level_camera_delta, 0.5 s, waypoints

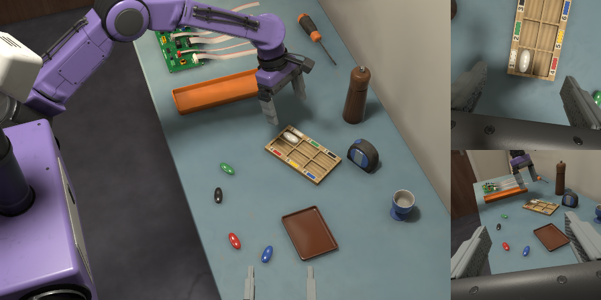R 65 1090 549, 6 17 98, 100 -6 -5, 94. L 108 1211 1052, 24 95 -22, -67 0 -74, 94. Camera 2124, -2 79 61, 100 3 0

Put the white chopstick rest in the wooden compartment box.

done
